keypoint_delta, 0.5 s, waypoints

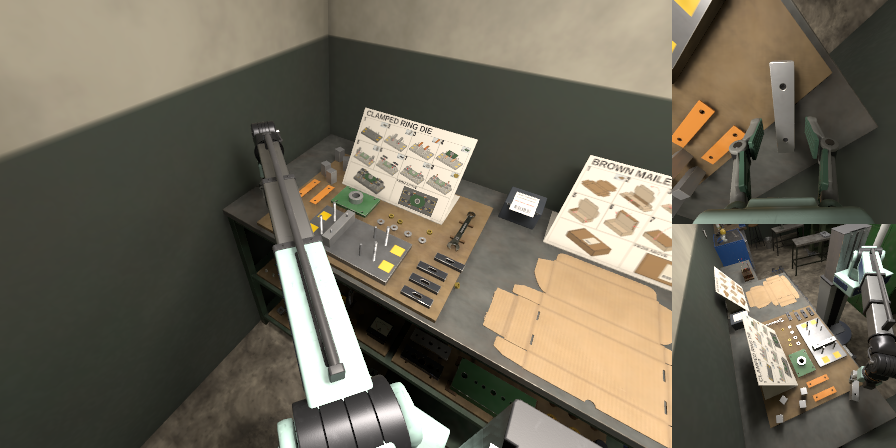R -218 700 883, 0 100 -1, -97 0 -24, 54. Base. Camera 792, 0 70 72, 100 0 0

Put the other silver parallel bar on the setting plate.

R500544501498500501499499500
